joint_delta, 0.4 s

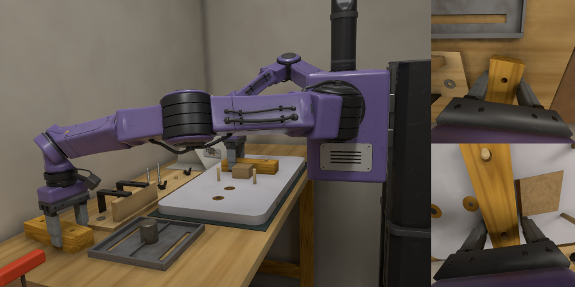R joints 126 51 50 127 -55 -81 94, 395 -181 50, 0 0 -100, 9 100 0, 71. L joints 97 40 68 54 -47 -94 25, 636 377 23, 0 0 -100, 25 97 0, 57. Torso joints 711. Base. Camera 63 969 363, 33 -92 -20, -95 -32 -6

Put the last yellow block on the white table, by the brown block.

R508502502499514493497500 L498499500498500501498490 B500500500
